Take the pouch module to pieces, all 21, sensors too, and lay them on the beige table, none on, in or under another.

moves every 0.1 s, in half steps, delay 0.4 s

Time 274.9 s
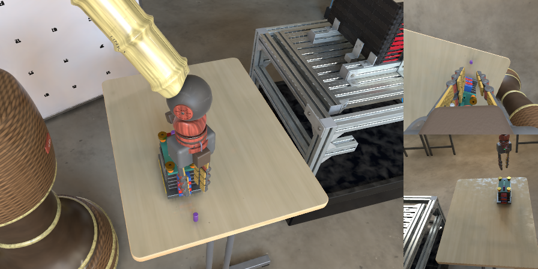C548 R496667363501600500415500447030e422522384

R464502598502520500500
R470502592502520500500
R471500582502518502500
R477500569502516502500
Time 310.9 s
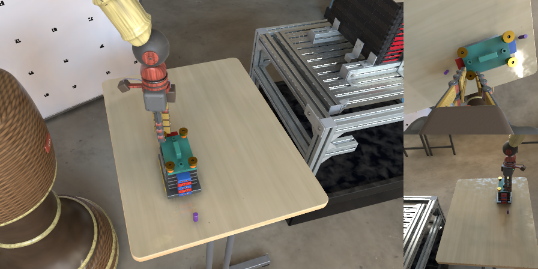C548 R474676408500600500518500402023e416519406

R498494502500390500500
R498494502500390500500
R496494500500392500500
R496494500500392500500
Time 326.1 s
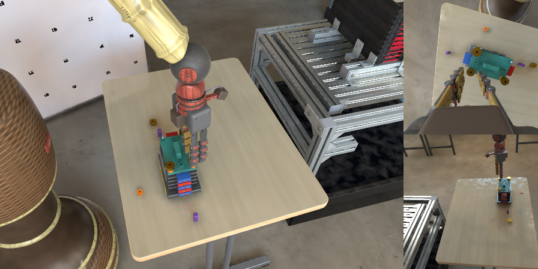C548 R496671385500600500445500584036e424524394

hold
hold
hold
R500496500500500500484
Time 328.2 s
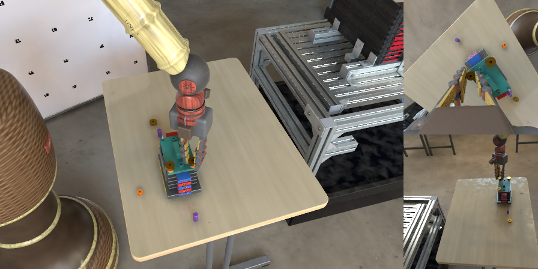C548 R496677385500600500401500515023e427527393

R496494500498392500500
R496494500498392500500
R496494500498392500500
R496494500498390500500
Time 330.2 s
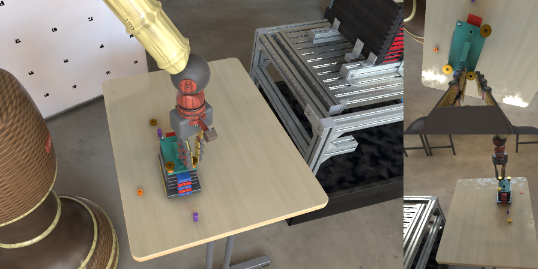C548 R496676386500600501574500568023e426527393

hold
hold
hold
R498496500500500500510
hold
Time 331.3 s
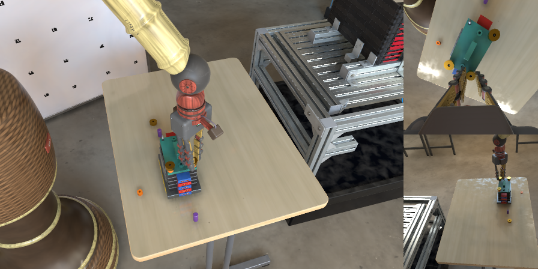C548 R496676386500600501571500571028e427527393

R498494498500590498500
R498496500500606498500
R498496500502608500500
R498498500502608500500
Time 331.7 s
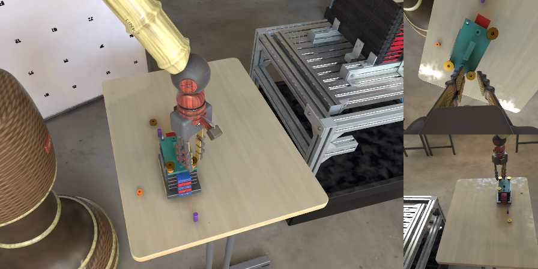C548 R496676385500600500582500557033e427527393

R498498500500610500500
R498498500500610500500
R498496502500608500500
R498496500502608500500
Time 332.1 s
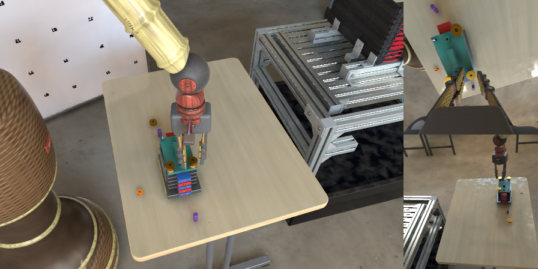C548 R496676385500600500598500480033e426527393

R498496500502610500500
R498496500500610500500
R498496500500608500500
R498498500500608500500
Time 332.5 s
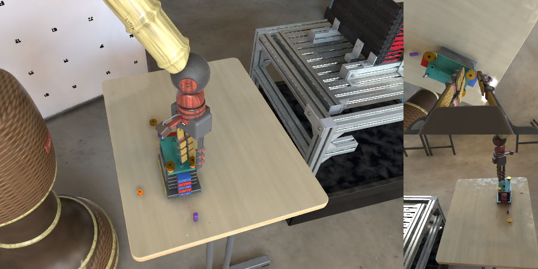C548 R496676385500600500552500415033e426527393

R498498500502608500500
R498498500502608498500
R498496500500610498500
R496496500500610500500
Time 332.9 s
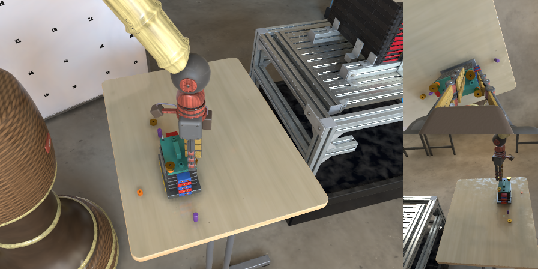C548 R496676385500600500473500404033e427527393

R498496502502608500500
R498498500502608500500
R498498500500610500500
R498496500500610500500
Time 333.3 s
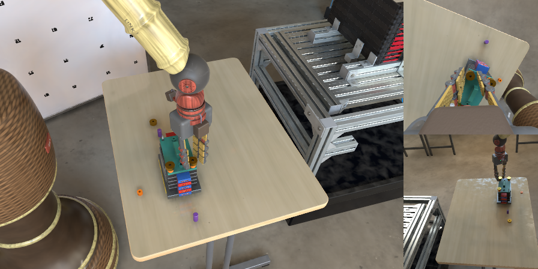C548 R496676385500600500411500454033e426527393

R498496502500608500500
R498496500502608500500
R498498500502596498500
R498496500500554498500
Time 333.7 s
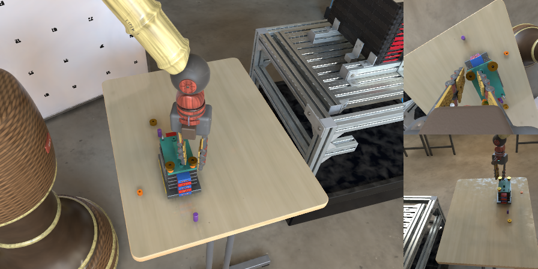C548 R496676385500600500406500534033e427527393

R498496500500516500500
hold
hold
R498496500500500500486
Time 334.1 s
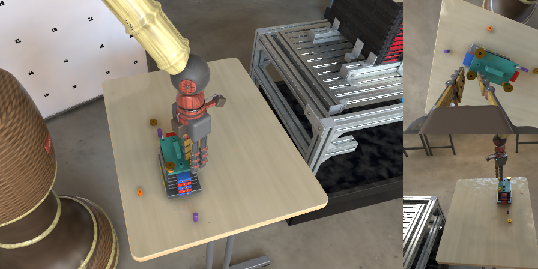C548 R496676385500600500445500583033e426527393

hold
hold
hold
hold
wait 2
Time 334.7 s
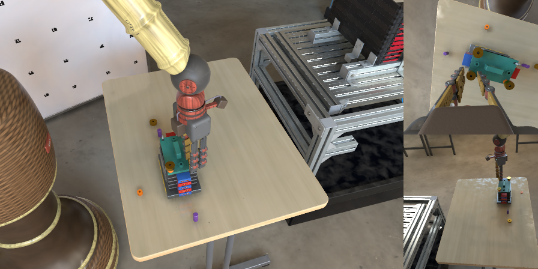C548 R496676385500600500446500584033e427527393

hold
R500496500498486498494
R500496500498444498500
R500496498500408500500
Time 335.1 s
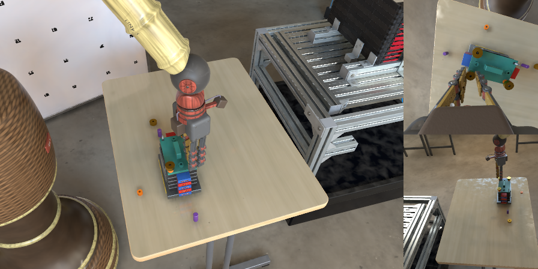C548 R496676385500600500446500584023e427527393

R500496498500394500500
R500496500498392500500
R498496500498390498500
R498496500500390498500
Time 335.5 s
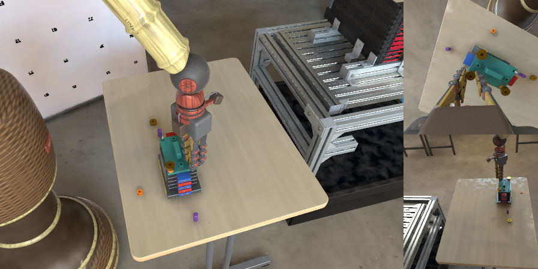C548 R496676385500600500419500558023e427527393

R498496500500392500500
R498496500500392500500
R498496500498390500500
R498494500498390500500
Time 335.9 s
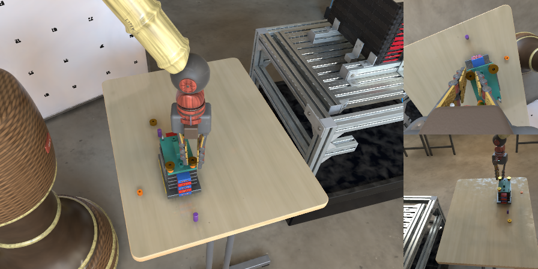C548 R496676385500600500402500480023e426527393

R498494500498392500500
R496494500498392500500
R496494500498390500500
R496494500498390502500
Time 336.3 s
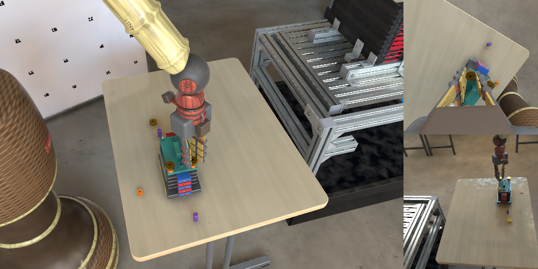C548 R496676385501600500448500415023e426527393

R496494500498392502500
R496494500498392500500
R496494500498390500500
R496494500498390500500
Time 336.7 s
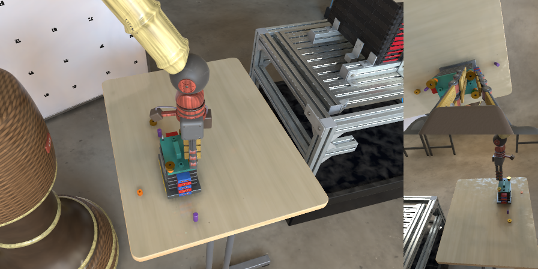C548 R496676385501600500526500404023e426527393

R496494498498390500500
R496494498498392500500
R496494498498392500500
R496492498498390500500
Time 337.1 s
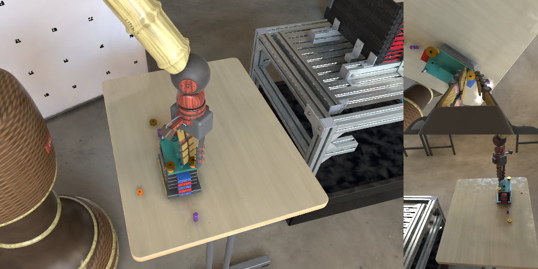C548 R496676385500600500588500453023e426527393

R496492498498390500500
R496492498498404500500
R496492498498446500500
R498492498498482500500
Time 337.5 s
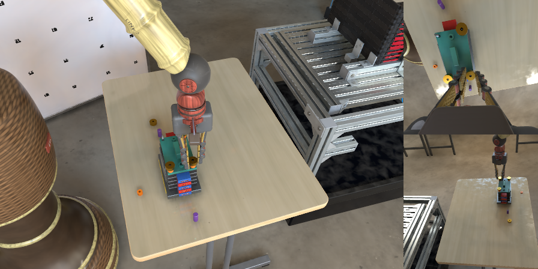C548 R496676386500600500594500533023e426527393

hold
hold
R498496500500500500500
hold
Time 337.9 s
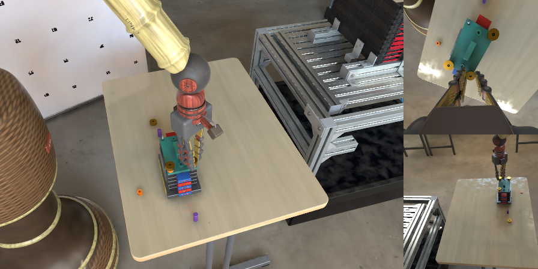C548 R496676386500600500571500571023e426527393

hold
hold
R498496500500500500500
hold
hold
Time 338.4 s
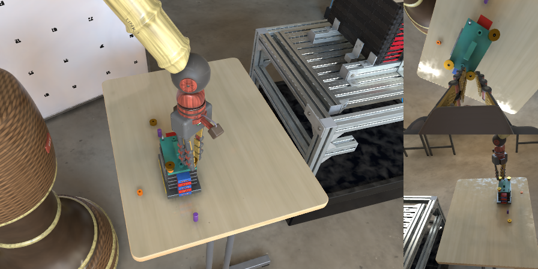C548 R496676386500600500570500571023e427527393

hold
R498496500500500500510
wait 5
R498498500500504500500
R498496500500538498500
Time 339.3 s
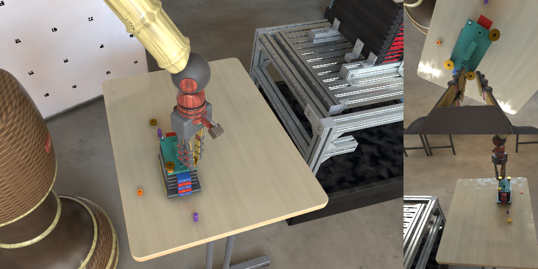C548 R496676386500600500570500571033e427527393

R498494498500578498500
R496494498500600500500
R496496498502606500500
R498496500502608500500
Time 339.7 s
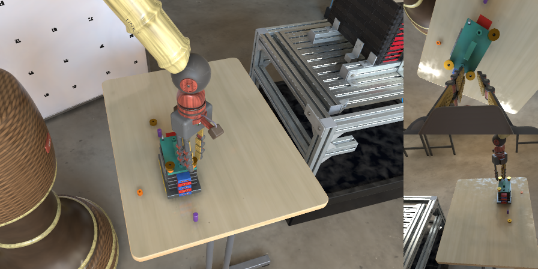C548 R496676386500600500578500563033e427527393

R498496500500610500500
R498498500500610500500
R498498500500608500500
R498496500502608500500
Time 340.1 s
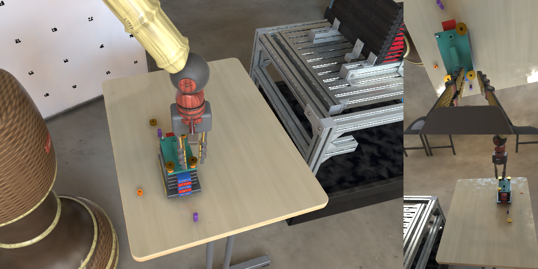C548 R496676385500600500600500490033e426527393

R498496500502608500500
R498496500500610500500
R498498500500610500500
R498498502500608500500
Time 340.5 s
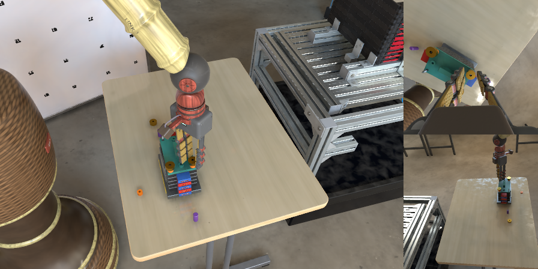C548 R496676385500600500561500420033e426527393

R498498500502608500500
R498496500502608498500
R498496500500610500500
R498496500500610500500
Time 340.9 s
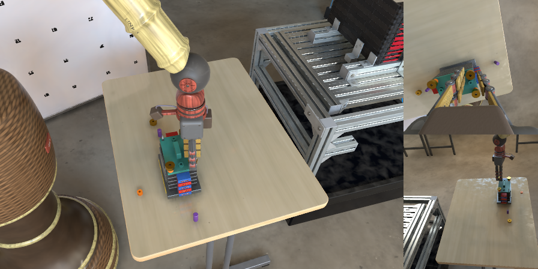C548 R496676385500600500483500401033e426527393

R498498500500608500500
R498496500502608500500
R498496502502608500500
R498496500500608498500
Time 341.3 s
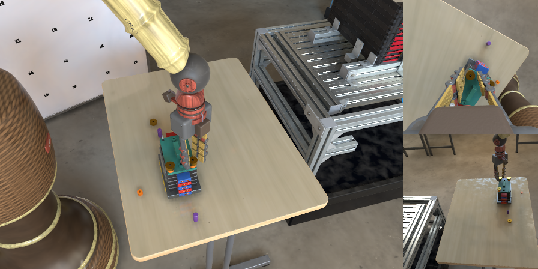C548 R496676385500600500422500437033e426527393

R498498500500608500500
R498498502502610500500
R498498500500608500500
R498496500500576500500
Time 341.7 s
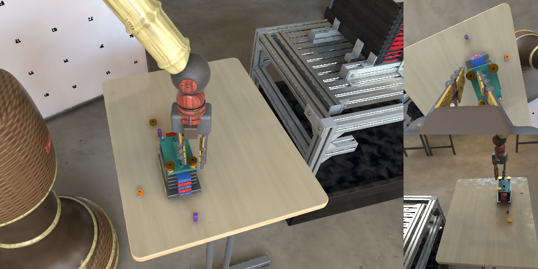C548 R496676385500600500403500523033e426527393

R498496500500532498500
hold
R496496500500500500500
hold
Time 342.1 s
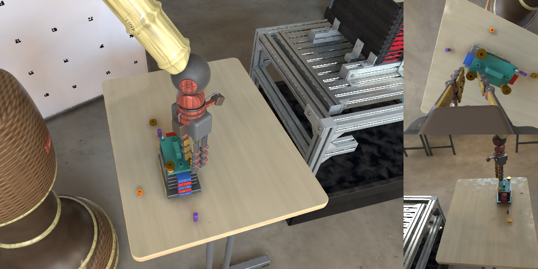C548 R496676385500600500443500582033e427527393

R498496500500500500486
hold
hold
hold
hold
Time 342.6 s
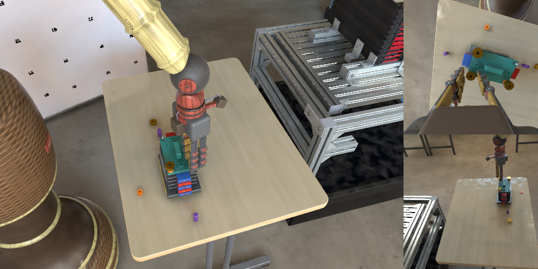C548 R496676385500600500446500584033e426527393

hold
R500498500
hold
R500498500500498500493
R500496500500468500500
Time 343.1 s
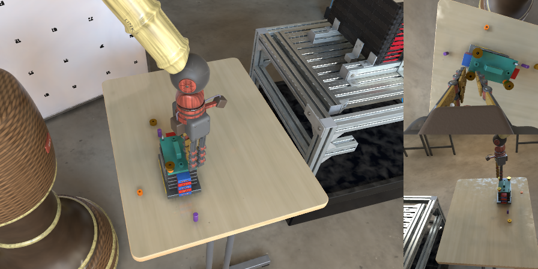C548 R495676385500600500446500584024e426527393

R500496500498424498500
R498496500498398498500
R498496500500392500500
R500496500500390500500
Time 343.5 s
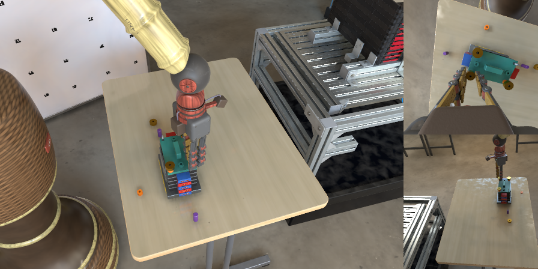C548 R496676385500600500438500578023e427527393

R498496500500390500500
R498496500498392500500
R498496500498392500500
R498496500500390500500
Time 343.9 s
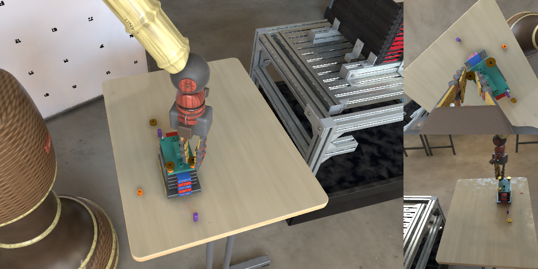C548 R496676385500600500401500511023e426527393

R498496500500390500500
R498494500500392500500
R498494500498392500500
R498494500498390500500
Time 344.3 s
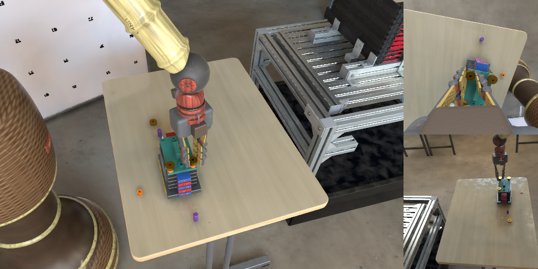C548 R496676385500600500424500435023e426527393

R496494500498390500500
R496494500498392500500
R496494500498392500500
R496494500498390500500
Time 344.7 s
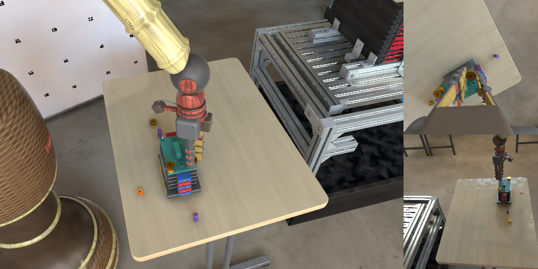C548 R496676385500600500496500400023e426527393

R496494500498390500500
R496494500498390500500
R496494500498390500500
R496494500498392500500
